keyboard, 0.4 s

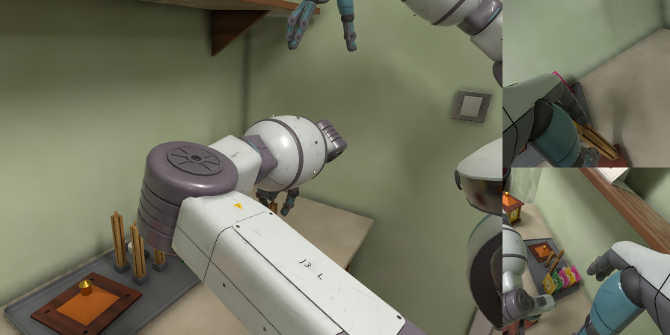R 175 14 875, 0 100 0, -100 0 -4, 119, tips 21 -14 152, 30 130 154, 6 130 155. L 85 445 838, -3 100 3, 85 4 -52, 23, tips 21 -28 153, 22 -88 155, 9 -54 92. Base. Camera 1411, 2 37 93, 100 -4 0

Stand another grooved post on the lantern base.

L> a7 r50 s2
